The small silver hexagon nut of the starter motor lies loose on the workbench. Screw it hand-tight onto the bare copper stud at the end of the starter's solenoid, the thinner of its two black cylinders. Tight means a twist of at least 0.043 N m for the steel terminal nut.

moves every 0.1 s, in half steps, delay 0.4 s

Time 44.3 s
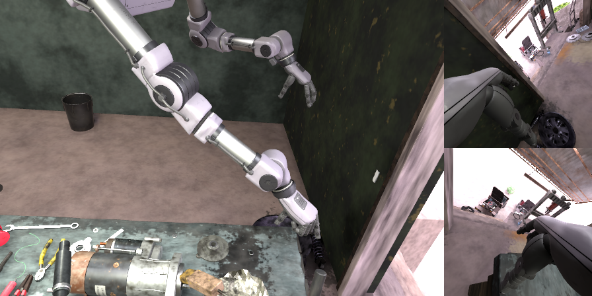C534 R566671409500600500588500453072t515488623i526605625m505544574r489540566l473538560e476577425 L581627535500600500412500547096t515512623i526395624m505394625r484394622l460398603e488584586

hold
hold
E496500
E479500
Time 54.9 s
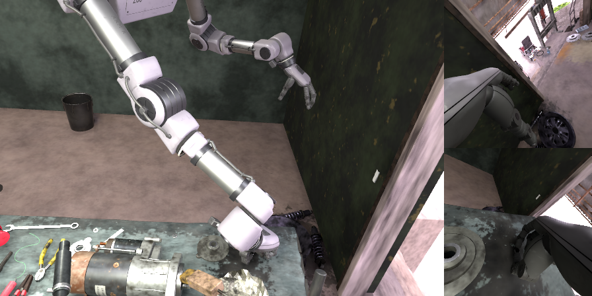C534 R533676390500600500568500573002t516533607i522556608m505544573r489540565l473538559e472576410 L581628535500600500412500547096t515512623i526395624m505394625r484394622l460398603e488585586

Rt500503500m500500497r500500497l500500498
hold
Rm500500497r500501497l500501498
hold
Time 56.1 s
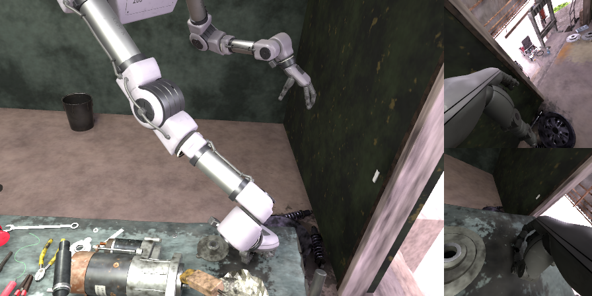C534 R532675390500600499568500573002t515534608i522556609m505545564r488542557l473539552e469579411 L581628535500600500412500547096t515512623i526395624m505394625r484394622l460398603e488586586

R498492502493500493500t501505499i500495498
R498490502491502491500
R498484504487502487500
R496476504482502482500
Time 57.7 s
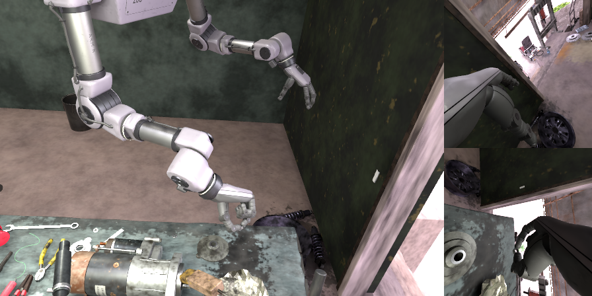C534 R521649391538577448581500559001t515534609i522556610m505545564r488543557l472540552e422600448 L581628535500600500412500547096t515512623i526395624m505394625r484394622l460398603e488585586

R413484504467518486500
R407490506467514492500
R399494503466510498500
R399496501463504504500
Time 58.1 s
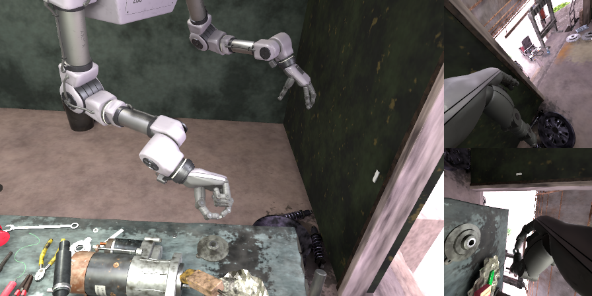C534 R508643392539561431587500549001t515534609i522556610m505545564r488543557l472540552e410597460 L581628535500600500412500547096t515512623i526395624m505394625r484394622l460398603e488585586

R407500500465496510500
R418502499466490512500
R424500499468484513500
R434500501472480513500e437468469
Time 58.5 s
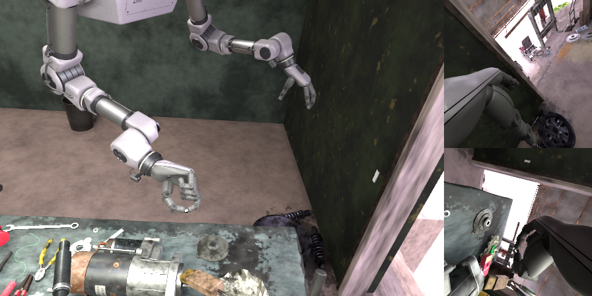C534 R486639392534540415591507540001t515534609i522556610m505545564r488543557l472540552e393590471 L581628535500600500412500547096t515512623i526395624m505394625r484394622l460398603e488585586

R444502500474476513500e442472463 Le500500502
R448502498476472513500
R450500496481470512500e412436371
R452500495480468514500e475474473 Le498496496
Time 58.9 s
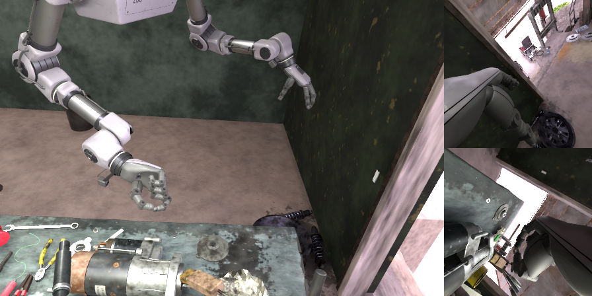C534 R467638391541520411585528545001t515534609i522556610m505545564r488543557l472540552e373580468 L581628535500600500412500547096t515512623i526395624m505394625r484394622l460398603e488586586

R456502495482468514500e495490506 Le498498498
R459506503485464510500e486488482 Le500500500
R455502491485460504500e484484462
R457502489490456503500e488486460
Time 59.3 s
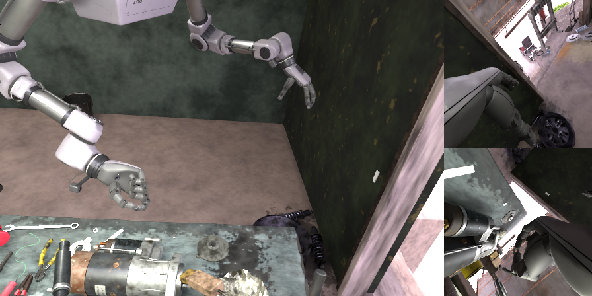C534 R457637390556511418571546554001t515534609i522556610m505545564r488543557l472540552e357571451 L580628534500600500412500547096t515512623i526395624m505394625r484394622l460398603e488585586

R460504494492454501500
R469506527497438506500
R470516555500426516500
R460524554501426524500
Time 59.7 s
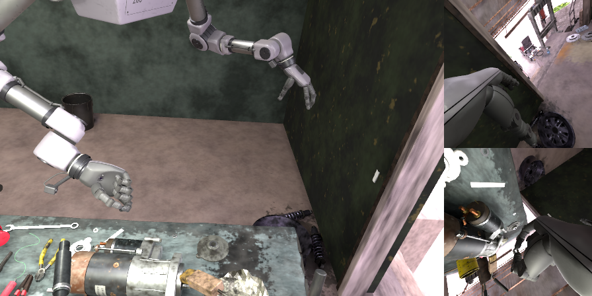C534 R449638386565510425556561556001t515534609i522556610m505545564r488543557l472540552e351563440 L580628535500600500412500547096t515512623i526395624m505394625r484394622l460398603e488585586

R457520525498444522500
R464508498494458515500
R469504492492464513500
R467506492492466515500
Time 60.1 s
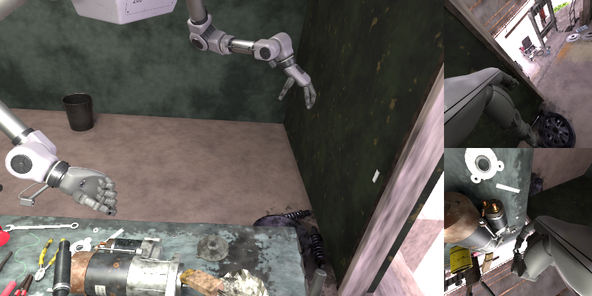C534 R444637388583509445536566566001t515534609i522556610m505545564r488543557l472540552e349559433 L581628535500600500412500547096t515512623i526395624m505394625r484394622l460398603e488585586

R463508490494466515500
R453518489496468514500
R441536485499476510500
R445552488501488506500
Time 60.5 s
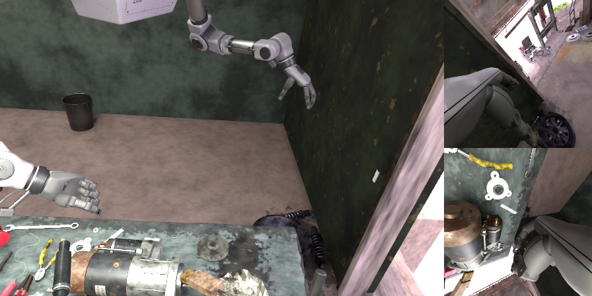C534 R436640389595520477501573569001t515534609i522556610m505545564r488543557l472540552e348547411 L581628535500600500412500547096t515512623i526395624m505394625r484394622l460398603e488585586

R465560490502500500500
R485554494502508496500
R498540498504508496500
R502524498502504498500
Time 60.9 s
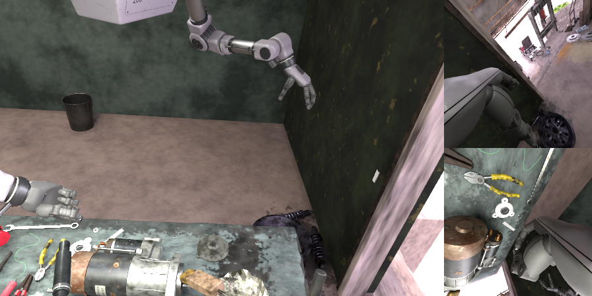C534 R425646387596527493484573567001t515534609i522556610m505545564r488543557l472540552e350546405 L581628535500600500412500547096t515512623i526395624m505394625r484394622l460398603e488585586

R502514496
hold
R500502498
hold
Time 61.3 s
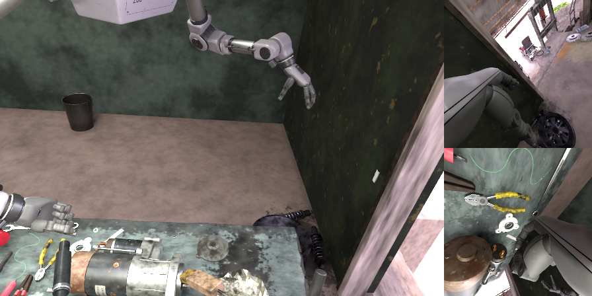C534 R423656386596525490489572569001t515534609i522556610m505545564r488543557l472540552e354560414 L581628535500600500412500547096t515512623i526395624m505394625r484394622l460398603e488585586

R502500500
hold
hold
hold
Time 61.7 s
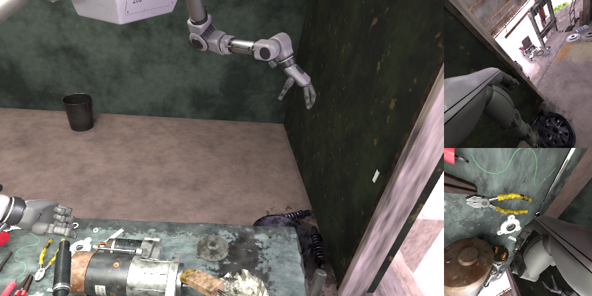C534 R423657386596525490489572569001t515534609i522556610m505545564r488543557l472540552e355561414 L581628535500600500412500547096t515512623i526395624m505394625r484394622l460398603e488585586

R508506501
R520514502
R544524503502502498500
R560530503
R552522502500502500500
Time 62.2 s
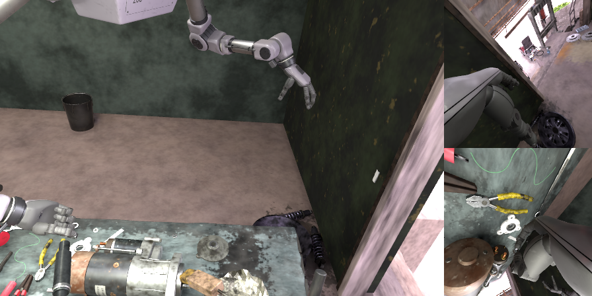C534 R423657386596525490489572569001t515534609i522556610m505545564r488543557l472540552e355561414 L581628535500600500412500547096t515512623i526395624m505394625r484394622l460398603e488585586

R528510499
R510502499
hold
R504500500
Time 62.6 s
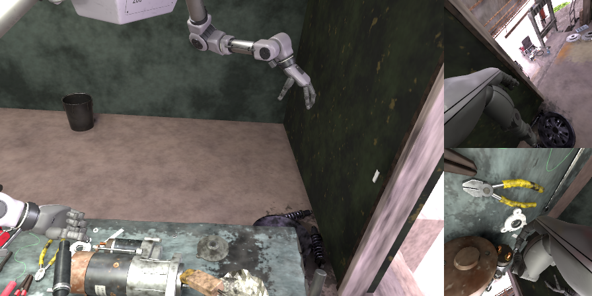C534 R433662386596524489490571569001t515534609i522556610m505545564r488543557l472540552e361570417 L581628535500600500412500547096t515512623i526395624m505394625r484394622l460398603e488585586

hold
hold
hold
hold
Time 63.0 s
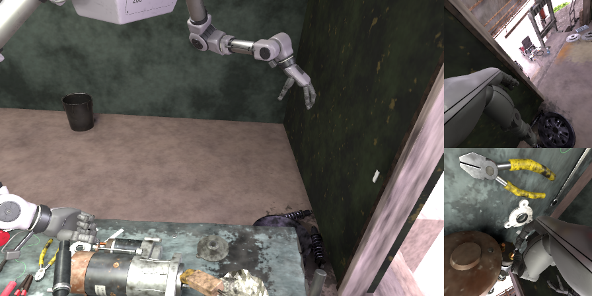C534 R435663386596525488490571569001t515534609i522556610m505545564r488543557l472540552e362571417 L581628535500600500412500547096t515512623i526395624m505394625r484394622l460398603e488585586

R500500500502500500500
R502500498
R504500498502500500500i499494497
R504500498504500500500
hold
R502500498502500498500
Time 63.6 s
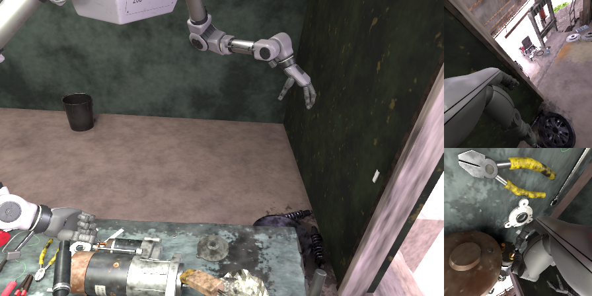C534 R436663386596525489490571570001t515534609i522556610m505545564r488543557l472540552e362571417 L581628535500600500412500547096t515512623i526395624m505394625r484394622l460398603e488585586

R504500498504500498500
hold
R504500498502500500500
R504500500502500500500
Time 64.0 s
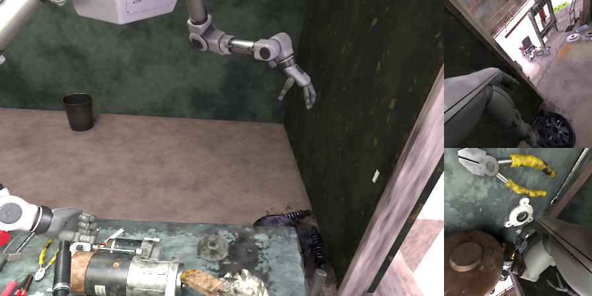C534 R436663386596525489490569571001t515534609i522556610m505545564r488543557l472540552e363572417 L581628535500600500412500547096t515512623i526395624m505394625r484394622l460398603e488585586

R506500501504500500500
hold
R504498500502500500500
R504498500504500498500
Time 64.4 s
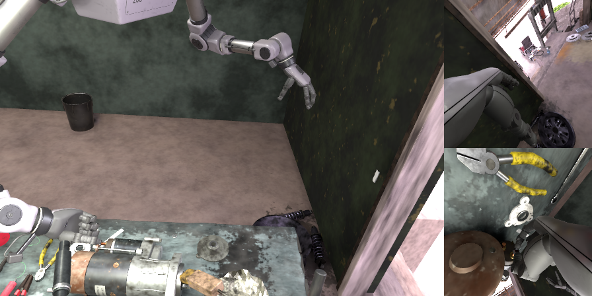C534 R437663386596525490490568573001t515534609i522556610m505545564r488543557l472540552e363572416 L581628535500600500412500547096t515512623i526395624m505394625r484394622l460398603e488585586

hold
R504498498
hold
hold
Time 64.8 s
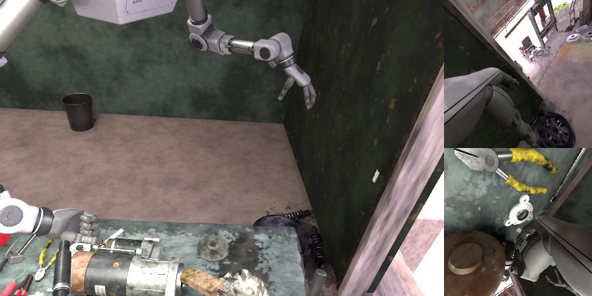C534 R437663386596525490491566575001t516534609i522556610m505545564r488543557l472540552e364573416 L581628535500600500412500547096t515512623i526395624m505394625r484394622l460398603e488585586

R504498498502500500500t501503499i500495497
R504500498504500500500m500500501
R504500498506500501500t500502499i500496497r500499501l500500501
R504500498508500499500m500499502r500499502l500499502
R504498498508500499500m500499502r500499502
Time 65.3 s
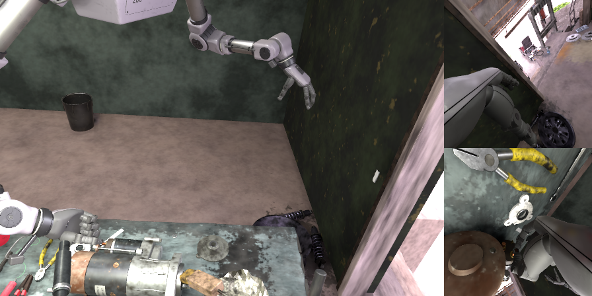C534 R437663386596525490491565575001t516534609i522556610m505545564r488543557l472540552e364573416 L581628535500600500412500547096t515512623i526395624m505394625r484394622l460398603e488585586

R502498500508500501500i500496498m500500502r500499502l500499502
R502498498508500499500m500500502
R504500498508500499500r500500501
R504500498510500499500r500500501
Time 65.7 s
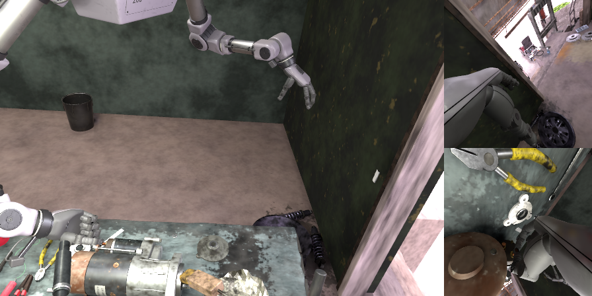C534 R438663386596525492491561579001t516534608i522556609m505544565r488542558l473539553e366574415 L581628535500600500412500547096t515512623i526395624m505394625r484394622l460398603e488585586

R504498498508500501500m500500501l500500501
R504498500506500501500
Rr500500501
R504500498i500497499
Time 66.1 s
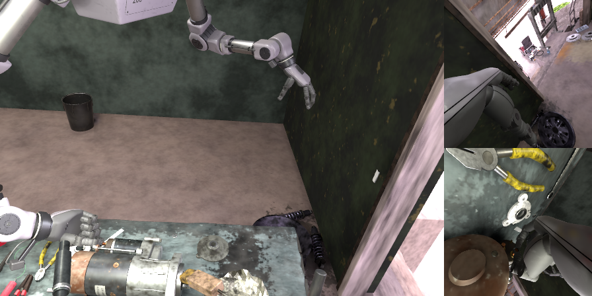C534 R438663386596526493491556582001t516534608i522556609m505544568r488541560l473539554e368575414 L581628535500600500412500547096t515512623i526395624m505394625r484394622l460398603e488585586

hold
Rt501501500
Rt500501500i500498499
Rt501500500i500499500
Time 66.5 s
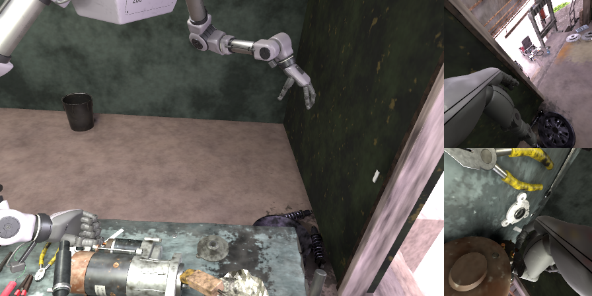C534 R438663386596526494491553584001t515534608i522556609m505544568r489541561l473539555e368576414 L581628535500600500412500547096t515512623i526395624m505394625r484394622l460398603e488585586

Rt500499500i500501500
hold
Rt500498500i500501499
Rt500497500i500501499
Rt500493501i500506500
Rt500488501i501509500m500500503r500499502l500499502
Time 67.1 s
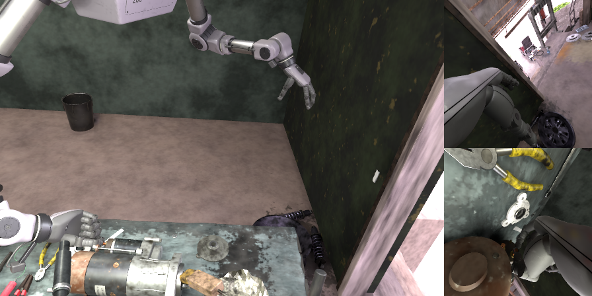C534 R438663386596526494491553584002t515534608i522557610m505544568r489541561l473539555e368576414 L581628535500600500412500547096t515512623i526395624m505394625r484394622l460398603e488585586

Rt501485500i501510500m500500504r500499503l500499503
Rt501485500m500500504r500499504l500499503
Rt501486501m500500503l500500502
Rt501488501
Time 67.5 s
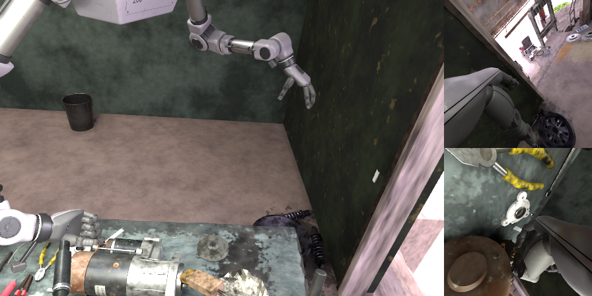C534 R438663386596526494491553584004t515533608i522559609m505544568r489541561l473539555e368576414 L581628535500600500412500547096t515512623i526395624m505394625r484394622l460398603e488585586

hold
Rt502494501
R499498494
R492496495t502497500
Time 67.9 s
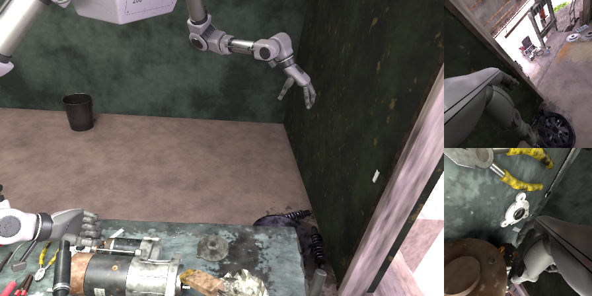C534 R438663387596526494491553584020t515521607i523569609m505544573r489540565l473538559e368576414 L581628535500600500412500547096t515512623i526395624m505394625r484394622l460398603e488585586

R487492494t502498500
R480488496496498502500t502499500
R478488496488496503500t502500500
R484488498477494505500t500503500
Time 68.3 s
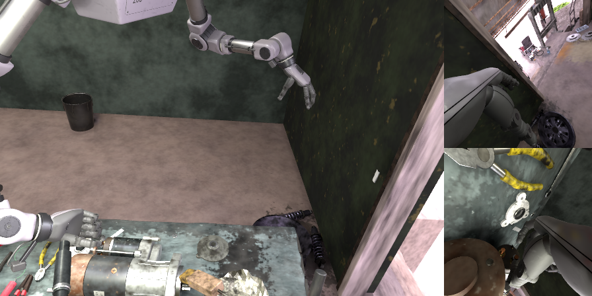C534 R438663387596526494491553584024t515518608i523569609m505544574r489540566l473538559e368575414 L581628535500600500412500547096t515512623i526395624m505394625r484394622l460398603e488585586

R490488501471492507500t499506500
R490488503467492506500
R490488501465492506500
R490488501467492508500
